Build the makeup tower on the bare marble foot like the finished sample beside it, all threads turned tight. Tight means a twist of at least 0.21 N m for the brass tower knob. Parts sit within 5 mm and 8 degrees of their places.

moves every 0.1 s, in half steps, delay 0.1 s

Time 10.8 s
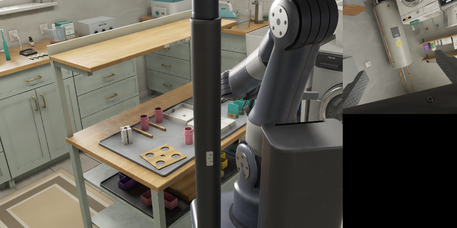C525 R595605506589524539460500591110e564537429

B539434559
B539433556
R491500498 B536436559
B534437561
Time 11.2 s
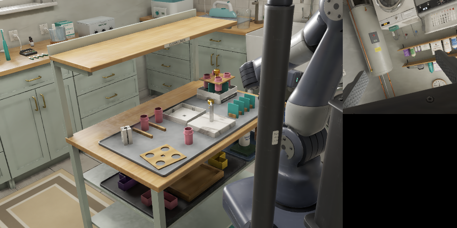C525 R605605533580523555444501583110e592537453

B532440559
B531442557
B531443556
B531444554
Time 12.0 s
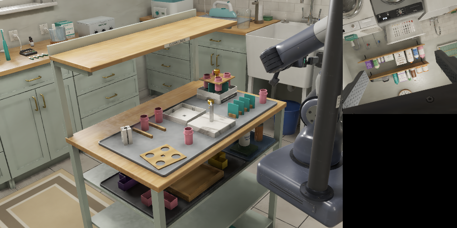C525 R614605579558523578420501560110e631539497

B522458537
B518462534
R486504493 B516466530
B513471526
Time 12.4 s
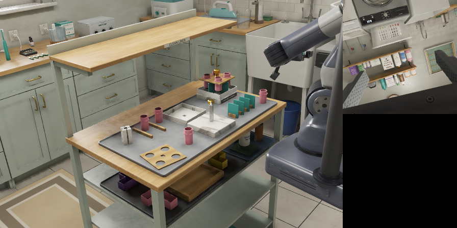C525 R612605595550522584414501551110e638538518

B512474523
B509479519
R495504495498500500500 B507484514
R494504493 B505489510
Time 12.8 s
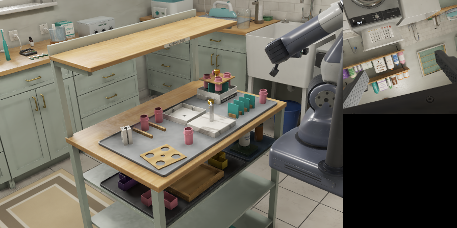C525 R612605604545523587411501546110e642538528

B503494506
hold
hold
hold
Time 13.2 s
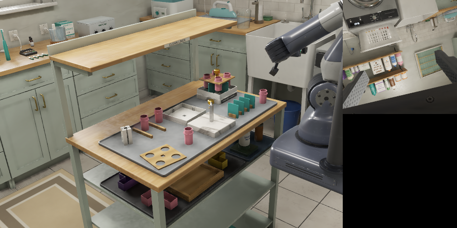C525 R611605605544523587411501545110e643538530

R495506495499502502500
R494516493496504509500
R492528492492508518500
R491542488487514530500
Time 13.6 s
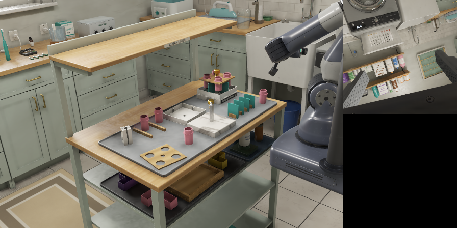C525 R611608605545528585412496548110e642538530

R486554485484520543500
R476562479480526552500
R464566472478532561500
R451568467478538569500
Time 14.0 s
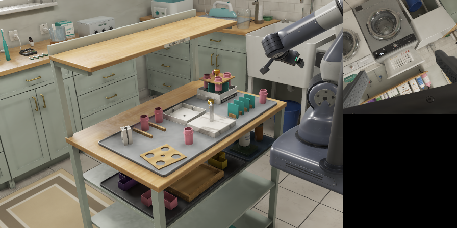C525 R608620601543557570429473565110e640537529

R437562464477544574500
R421552464479550580500
R408538469479552580500
R399524476478554578500
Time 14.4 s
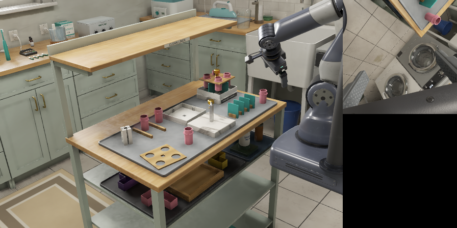C525 R593631594522586546479458589110e638537527

R392508481480556575500
R397494491482556570500
R403482499483552564500
R415476505483546556500
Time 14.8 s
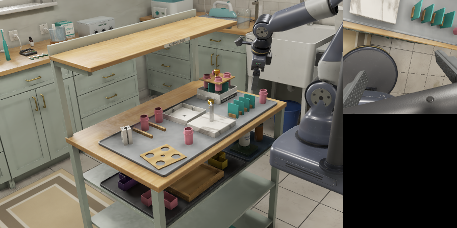C525 R571629592489595530537476590110e635537527

R430474507485538547500
R447478509488530536500
R460484506492520525500
R475492500495510512500
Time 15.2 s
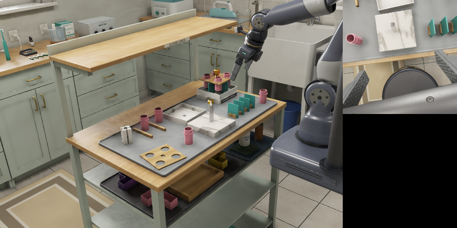C525 R559624594468591526562499579110e633536527

R489498497499504504500
hold
hold
hold
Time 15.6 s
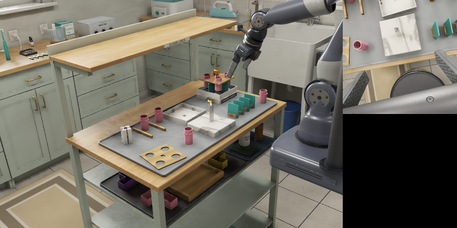C525 R558623595467590527563500578110e633536527

hold
hold
R495506495
R492506494
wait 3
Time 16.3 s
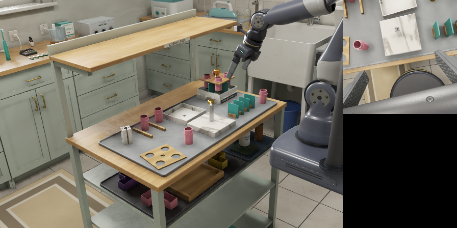C525 R558624594467590527563500578110e633536527

R497506495
R497514495e495512489
R495528497e495526489
R495540497e493538489
R495550497e492542492
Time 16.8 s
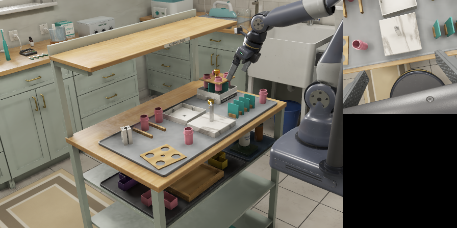C525 R558628594467590527563500578110e633541527

R497554495e492542492
R497548495e494540491
R497542495e496540491
R495542497e496540491
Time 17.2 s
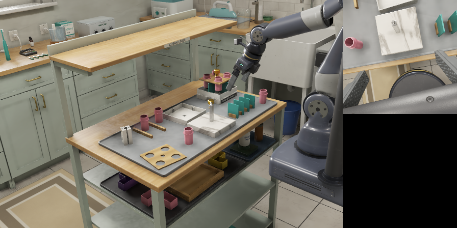C525 R558638594467590527563500578110e633550527

R495542497e496540491
R495544497e496542491
R497542495e497542488
R497542495e498542490
